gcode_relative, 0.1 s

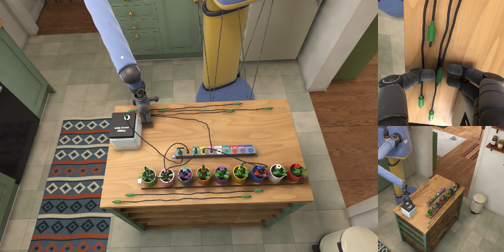R 429 -756 888, -1 0 -100, 97 -26 -1, 24, tips 0 -24 158, 15 23 160, -15 23 160. Base. Camera 1235 -768 2071, -48 15 -87, 37 93 -4

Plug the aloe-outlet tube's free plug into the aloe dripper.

G91 G1 X-0.2 Y0.1 Z-0.6 A0.0 B0.0 C0.0 S22.6
M100 (thumb) 0.0 1.9 0.0
M100 (index) 0.0 -2.1 0.6
M100 (middle) 0.0 -2.6 -0.8
